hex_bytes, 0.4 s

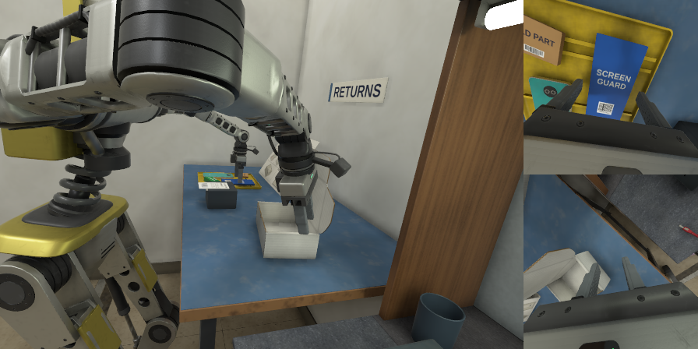R 116 223 505, 29 94 17, -33 27 -90, 40. L -83 354 1252, 0 100 1, 24 1 -97, 96. Base. Camera 1174, 3 25 97, 100 -10 0

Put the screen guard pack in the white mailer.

800800800800800800A227FC7FC8A3800800800204800800800
